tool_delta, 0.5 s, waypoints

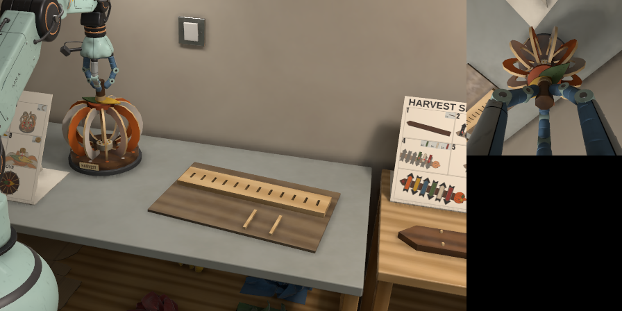R -373 584 1579, 0 100 1, 1 -1 100, 19, tips 0 -18 145, 16 9 146, -15 9 145. Base. Camera 831, 1 45 89, 100 -3 0

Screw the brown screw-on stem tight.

R500500499500501626485t500516492i480487486m519489488 B500500500
